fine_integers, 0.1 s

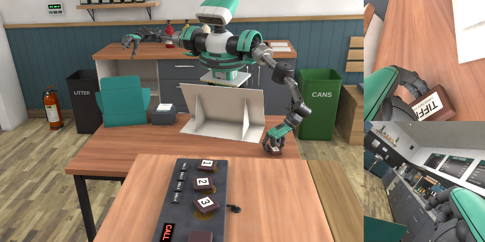R 532 -303 387, 68 12 -72, 71 12 70, 55, tips 15 -1 124, 15 94 125, 6 43 74, -10 40 66, -21 39 60. L 515 562 19, 1 -1 -100, -65 76 -1, 44, tips 15 -17 124, 24 -75 125, 6 -75 125, -10 -40 59, -21 -40 53. Base. Camera 1825 1037 814, -72 -55 -43, -59 81 -5
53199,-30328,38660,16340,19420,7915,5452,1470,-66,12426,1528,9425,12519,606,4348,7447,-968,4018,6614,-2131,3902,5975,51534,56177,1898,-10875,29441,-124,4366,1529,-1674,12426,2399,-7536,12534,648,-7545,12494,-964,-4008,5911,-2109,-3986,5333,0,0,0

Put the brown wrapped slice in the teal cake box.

53177,-30359,38664,16339,19419,7918,5427,1481,-114,12401,1503,9350,12511,607,4330,7380,-1055,4000,6584,-2089,3976,5938,51605,55998,5570,-10880,29427,-132,2926,1616,-2866,12250,2343,-6896,12453,625,-6888,12337,-972,-4069,5786,-2071,-3992,5269,-3,10,2
